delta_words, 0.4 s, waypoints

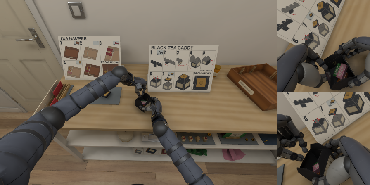R 43 596 458, -64 45 63, 70 0 71, 67, tips 15 7 124, 21 89 126, 4 88 125, -12 88 121, -28 86 109. L 15 551 488, 7 100 -6, -71 1 -70, 0, tips 16 -35 125, 16 -58 126, 6 -43 74, -10 -40 66, -21 -39 59. Camera 640, 0 74 67, 100 0 0

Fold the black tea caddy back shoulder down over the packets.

R down 1 tipaway 0 close 15t500512500i500496500m500495500r500497500 L right 4 down 16 near 4 tipaway 0 close 1t500500500i500499500m500499501r500500501l500500500
